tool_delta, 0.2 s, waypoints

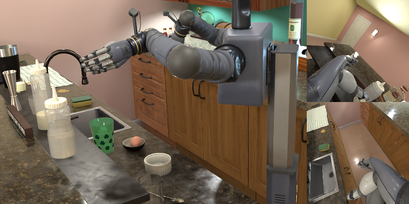R 13 471 1946, -61 74 -28, 13 44 89, 93, tips 15 -7 124, 21 101 125, 4 101 125, -12 102 122, -28 101 104. L -227 302 1322, -97 24 7, 8 5 100, 96, tips 15 11 123, 21 -105 124, 4 -105 125, -13 -106 122, -28 -102 103. Camera 1748, -2 33 94, 100 7 0

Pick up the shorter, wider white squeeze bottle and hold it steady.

R500475502492490500501t500500500m500500500r500500500l500501500 L483475508507509497500t500500500m500500500l500498500
